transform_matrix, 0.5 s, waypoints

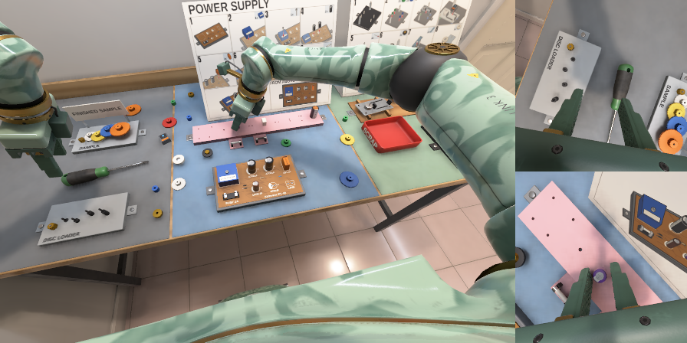R 612 -50 33, 17 31 -93, 86 -51 -1, 24. L 478 331 136, -5 36 -93, 99 14 1, 46. Base. Head -12 58. Camera 164 -15 464, 52 -11 -85, -21 -98 0
right matrix: 0.476 0.862 0.175 0.612 0.804 -0.507 0.310 -0.050 0.356 -0.007 -0.935 0.033; gripper: 0.024
left matrix: -0.136 0.990 -0.047 0.478 0.922 0.144 0.360 0.331 0.363 0.006 -0.932 0.136; gripper: 0.046
base: 0.000 0.000 0.000
head: -0.214 1.008

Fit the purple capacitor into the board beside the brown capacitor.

right matrix: 0.464 0.869 0.173 0.612 0.811 -0.495 0.311 -0.050 0.356 -0.004 -0.935 0.032; gripper: 0.000
left matrix: -0.136 0.990 -0.046 0.477 0.922 0.143 0.360 0.331 0.363 0.007 -0.932 0.135
